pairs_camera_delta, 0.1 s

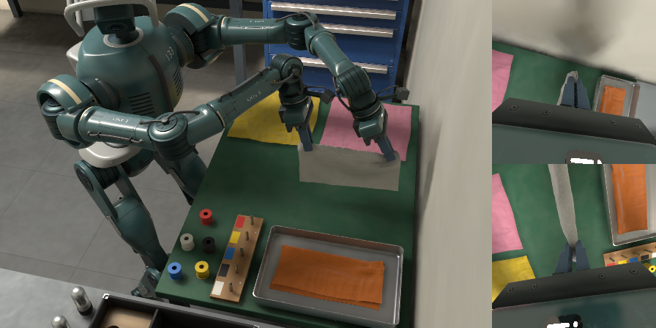R 154 -48 1307, 30 81 51, -25 58 -77, 9. L 343 -23 1260, 50 76 41, -26 59 -77, 2. Base. Camera 1076, -6 -71 -70

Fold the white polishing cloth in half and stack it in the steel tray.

R: position x=+0 y=+0 z=+1 grip=-4 | L: position x=+0 y=+0 z=+0 grip=-2 | base forward=+0 left=+0 turn_left=+0.0
